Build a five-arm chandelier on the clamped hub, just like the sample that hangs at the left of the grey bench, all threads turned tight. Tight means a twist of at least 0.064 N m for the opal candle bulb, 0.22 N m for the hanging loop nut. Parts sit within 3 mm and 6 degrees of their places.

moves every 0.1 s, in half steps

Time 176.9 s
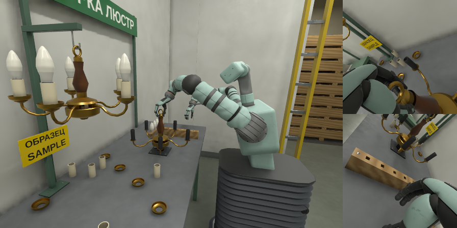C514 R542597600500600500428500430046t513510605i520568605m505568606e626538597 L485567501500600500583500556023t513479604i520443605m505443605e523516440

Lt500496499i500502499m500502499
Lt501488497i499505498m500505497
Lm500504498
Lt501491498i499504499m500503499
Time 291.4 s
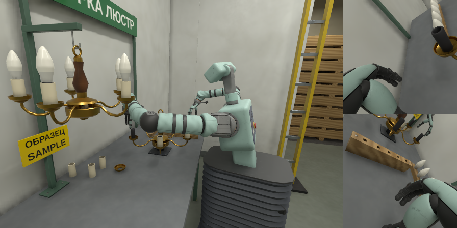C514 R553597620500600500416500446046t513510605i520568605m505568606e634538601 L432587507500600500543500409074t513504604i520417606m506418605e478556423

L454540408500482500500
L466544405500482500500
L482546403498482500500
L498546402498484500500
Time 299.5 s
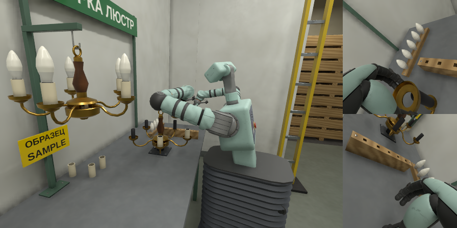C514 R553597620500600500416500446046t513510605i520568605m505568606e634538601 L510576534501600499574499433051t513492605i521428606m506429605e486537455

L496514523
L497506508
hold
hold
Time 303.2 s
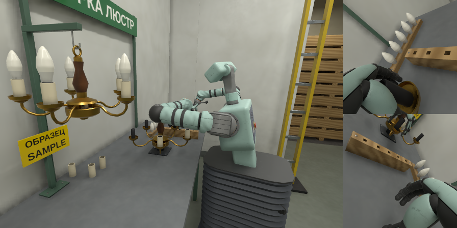C514 R553597620500600500416500446046t513510605i520568605m505568606e634538601 L509597536501600500573500432072t513503605i520418606m506419605e484554458

hold
hold
L502490498
L502478498
L502458496
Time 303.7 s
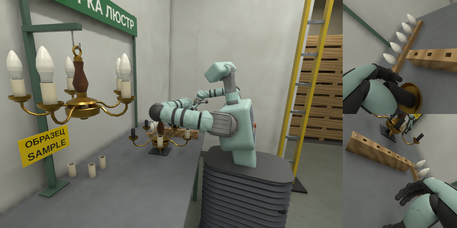C514 R553597620500600500416500446046t513510605i520568605m505568606e634538601 L509594536501600500573500432072t513503605i520418606m506419605e484552458

L502434496
L496420496t499495500i500504500m500505500
L483418494500502500500t499489500i500509500m500511500
L461428488t500488500i500510500m500512500
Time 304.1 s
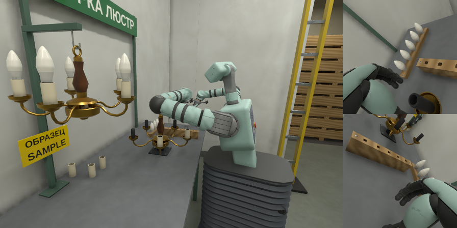C514 R553597620500600500416500446046t513510605i520568605m505568606e634538601 L506578536501600500573500431058t513496605i520425606m506426606e485542456

L430444481500504500500t500491500i500509500m500505500e486504461
L409462475500506500500t500496500i500502500m500505500
L401480472t500497500i500503500
L400492470500504500500t500499500i500499500m500502500
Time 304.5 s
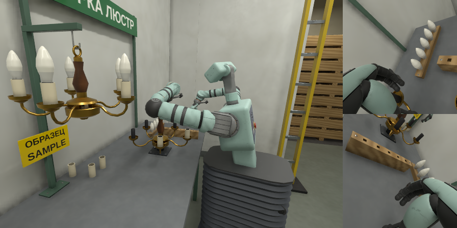C514 R552597619500600500416500446046t513510605i520568605m505568606e634538601 L486571531501600500570499429046t513490605i520430606m505432606e481544446

L402498468500506502500t500494499i500503499m500503499
L404504466500506502500t500499500m500500499
L402512464t500497500i500501500m500502500
L404518464502504502500t500502500i501500500m500499500
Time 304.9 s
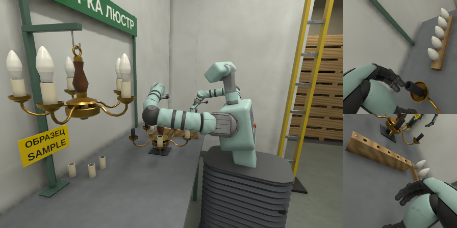C514 R553597620500600500416500446046t513510605i520568605m505568606e634538601 L464574524501600500568499426042t513487604i520432605m505433605e479551436

L405520462502506502500
L409524457i500501500m500499500
L413528455500504502500
L416532450500506502500
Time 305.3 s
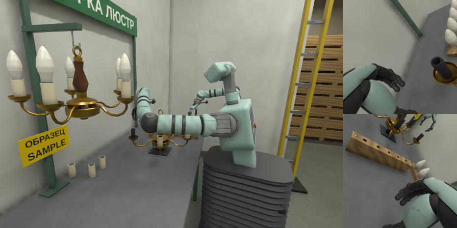C514 R553597620500600500416500446046t513510605i520568605m505568606e634538601 L444580515501600500564499423044t513489604i520433605m505432605e478558430

L418536446500506502500
L423538442500504502500
L429540435500504500500
L436542428500504500500
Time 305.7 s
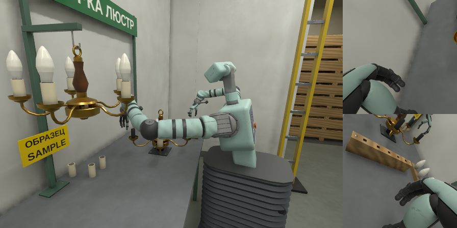C514 R553597620500600500416500446046t513510605i520568605m505568606e634538601 L427589502501600500561499421044t513489604i520433605m505432605e478564424

L446542423500504502500
L455542416500504502500
L462538409500504502500
L470532405500506500500
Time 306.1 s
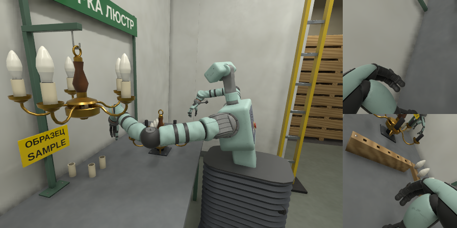C514 R553597619500600500416500446046t513510605i520568605m505568606e634538601 L417598483500600500558500419044t513489604i520433605m505432605e480569414

L478526402498506500500
L482520401498504500500
L485514399500504500500
L488510407500504500500
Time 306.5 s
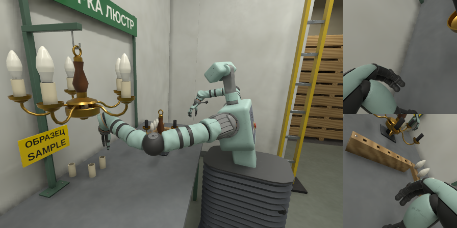C514 R553597619500600500416500446046t513510605i520568605m505568606e634538601 L413603462500600500555500417044t513489604i520433605m505432605e484571403

L490506423500504500500
L494502442
L496500460
L500496478
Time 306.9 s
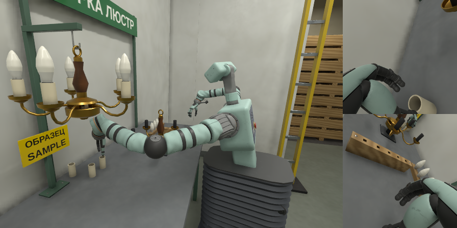C514 R553597619500600500416500446046t513510605i520568605m505568606e634538601 L411604450500600500554500416044t513489604i520433605m505432605e486572397

hold
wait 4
L502498500
hold
hold
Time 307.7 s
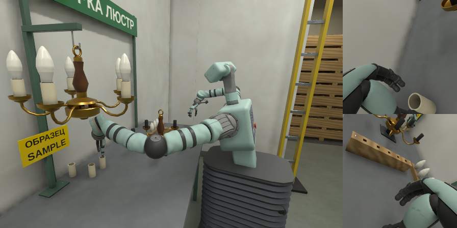C514 R553597619500600500416500446046t513510605i520568605m505568606e634538601 L411604450500600500554500416044t513489604i520433605m505432605e486571397

L504510500500502500500
L504526502
L502538500
L502544500
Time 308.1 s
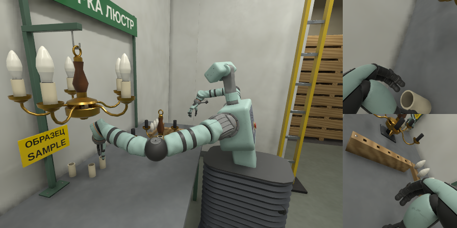C514 R553597619500600500416500446046t513510605i520568605m505568606e634538601 L412611451501600500553500415044t513489604i520433605m505432605e487574397

L502534498
L502518498
L504506500
L504500500
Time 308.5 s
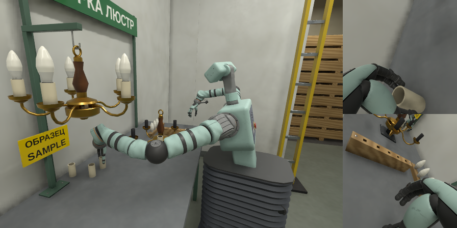C514 R553597619500600500416500446046t513510605i520568605m505568606e634538601 L412615451501600500553500415044t513489604i520433605m505432605e487577397

hold
Lt500497500i500503500m500503500
Lt500492500i500508500m500508500
Lt500494500i500506500m500507500
Lt500495500i500502500m500502500
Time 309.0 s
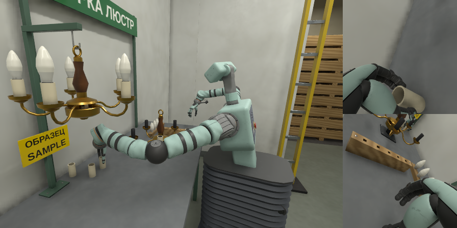C514 R553597619500600500416500446046t513510605i520568605m505568606e634538601 L412615451501600500553500415032t513484604i520439605m505438605e487577397

Lt500499500i500502500m500501500
Lt500497500i500505500m500505500
Lt500496500m500505500
Lt500496500i500504500m500504500
Lt500499500i500501500m500500499
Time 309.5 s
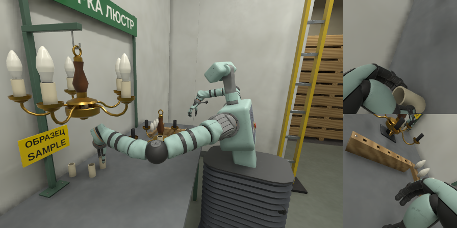C514 R553597619500600500416500446046t513510605i520568605m505568606e634538601 L412615451501600500553500415026t513481605i520442606m505442605e487577397

Lt500494499i500503499m500502499
Lt501490498i499505499m500504499
Lt501489498m500505499
Lt501489498i499506499m500506499
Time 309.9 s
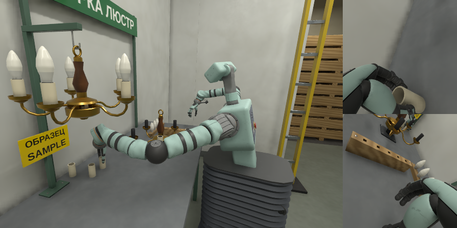C514 R553597619500600500416500446046t513510605i520568605m505568606e634538601 L412615451501600500553500415025t513480604i520443606m506442605e487577397

L502492500i499507498
L502486498
L502478498t501490498i500505499
L502474500t501492498i500504499m499504499
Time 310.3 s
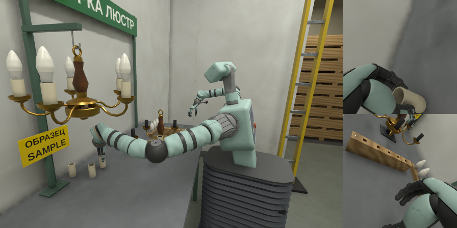C514 R553597619500600500416500446046t513510605i520568605m505568606e634538601 L412613450500600500553500415024t513480605i520444605m506443605e487576397

L502476500
L502480498
L502486498
hold
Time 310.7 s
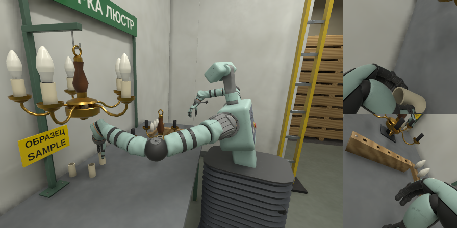C514 R553597619500600500416500446046t513510605i520568605m505568606e634538601 L412609451500600500553500415024t513480604i520444605m505443606e487574397

hold
hold
L507496511
L511492529
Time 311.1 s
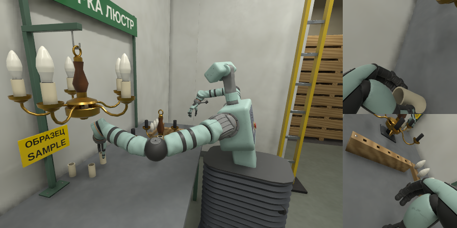C514 R553597619500600500416500446046t513510605i520568605m505568606e634538601 L412609452501600500553500415024t513480604i520444605m505443606e487574397

L518482552500500502500
L524472574
L527460588
L530450591t501490498i499505499m500505498
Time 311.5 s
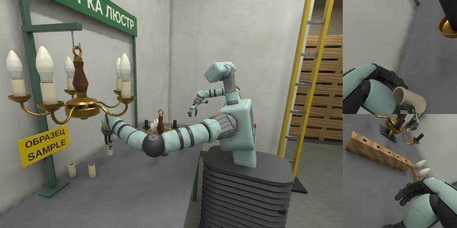C514 R553597619500600500416500446046t513510605i520568605m505568606e634538601 L417603469500600500553500415024t513480604i520444605m505443606e484573402

L534442591t501489498
L535438585500500502500t501488498i499506499
L539438582t501488497
L541436580
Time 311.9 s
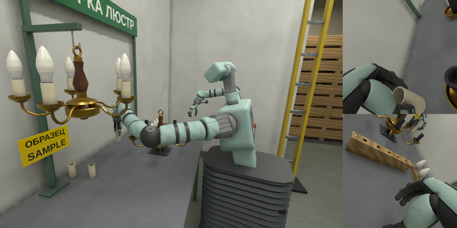C514 R553597619500600500416500446046t513510605i520568605m505568606e634538601 L425590489499600499553500415024t513480604i520444606m505443605e480567412

L545436580
L549438579
L552440577500500502500t501490498
L554442577t501489498i499506498
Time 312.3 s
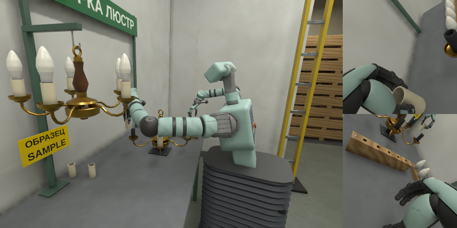C514 R553597620500600500416500446046t513510605i520568605m505568606e634538601 L435577507498600499554500416024t513480604i520444606m505443605e478560424

L558446576t501490498
L562452576t501491498i499505498
L566462575t501489498i499505499
L568474573500500502500t501490498i499504499m500504499
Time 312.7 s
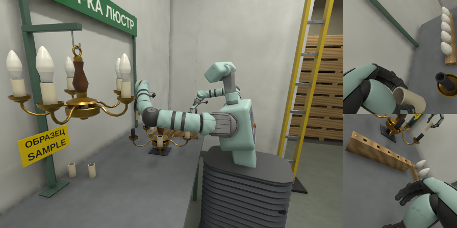C514 R553597620500600500416500446046t513510605i520568605m505568606e634538601 L449568524498600499554500416024t513480604i520444605m505443605e479553437

L561490564t501489498i499505499
L552504551t501488497m500505498
L536510532i499506499
L522508518t501492498i500504499m500504498
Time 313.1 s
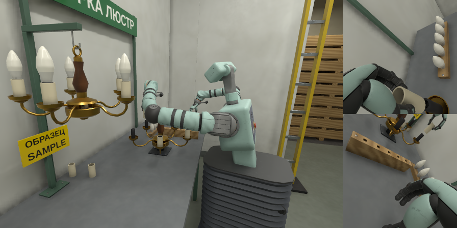C514 R553597620500600500416500446046t513510605i520568605m505568606e634538601 L459569535497600499554500416024t513480604i520443606m505443605e480552446

Li500505499
hold
Lm500504499
L502496498
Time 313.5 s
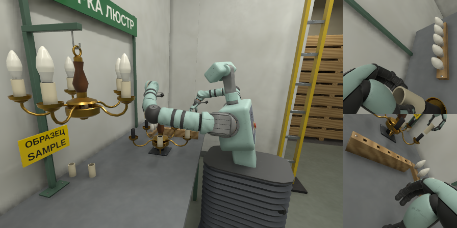C514 R553597619500600500416500446046t513510605i520568605m505568606e634538601 L459570535497600499553501416024t513480604i520444606m505443605e480552447

L502498498
L500502496502500496500
L497504494503500492500
L497510494503500494500
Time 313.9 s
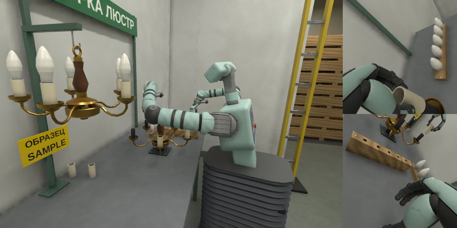C514 R553597620500600500416500446046t513510605i520568605m505568606e634538601 L459571535501600500554500416024t513480604i520444606m505443605e480553446

L500516496
L502518496
L502520496
L502538496
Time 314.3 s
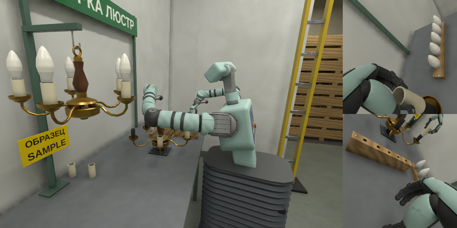C514 R553597620500600500416500446046t513510605i520568605m505568606e634538601 L459576535501600501554500416024t513480604i520444606m505443605e480556445

L502554498
L500554498
L500544496
L502526496
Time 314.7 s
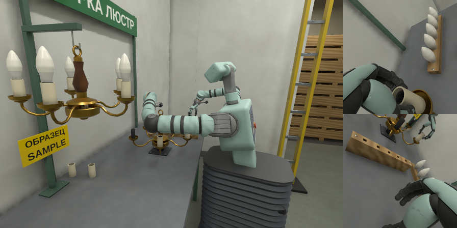C514 R553597620500600500416500446046t513510605i520568605m505568606e634538601 L459588535501600500553500416024t513480604i520444606m505443605e480563444

L502510498
L502500498
hold
hold
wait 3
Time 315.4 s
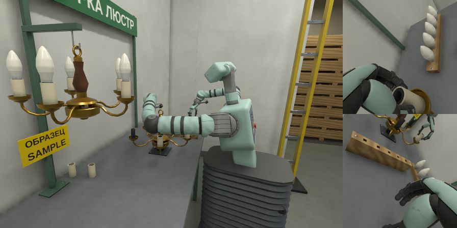C514 R553597620500600500416500446046t513510605i520568605m505568606e634538601 L459589535501600501553500416024t513480604i520444606m505443605e480564443

L502496496
hold
hold
Lt500494499i499503499m500503499
Lt500498500i500501500m500501500
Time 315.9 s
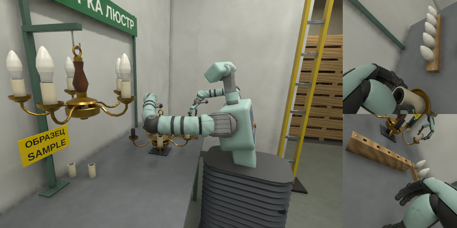C514 R553597620500600500416500446046t513510605i520568605m505568606e634538601 L459589535501600501553500416025t513481604i520444605m505443605e480564443

Lt500501500i500499500m500499500
Lt500501500i500499500
Lt500502500i500498500m500498500
Lt500502500i500497500m500497500
Lt500505500i500493500m500494500
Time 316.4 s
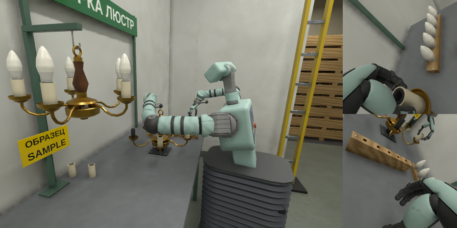C514 R553597620500600500416500446046t513510605i520568605m505568606e634538601 L459589535501600501553500416030t512483605i520441606m505440605e480564443

Lt500505500i500492500m500493500
hold
hold
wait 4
L500494496
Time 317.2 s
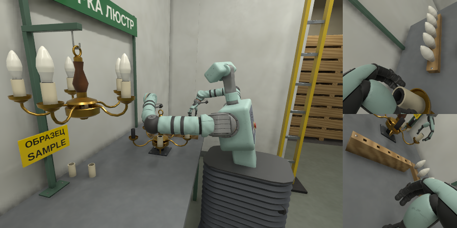C514 R553597620500600500416500446046t513510605i520568605m505568606e634538601 L459589535501600501553500416041t512488605i520434606m505434605e480564443

L500484496
L502472496t500501500i500499500m500499500
L500458496
L495452488m500499500
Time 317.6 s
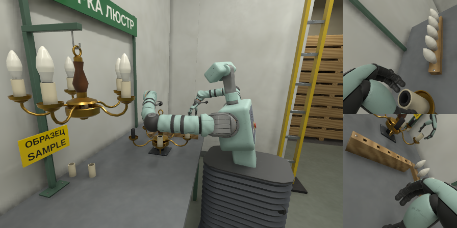C514 R553597620500600500416500446046t513510605i520568605m505568606e634538601 L458583534501600501554500416043t512488605i520433606m505433605e480561444

L479464470500498500500
L463484450500496500500
L447502431500494500500
L440516422500494500500
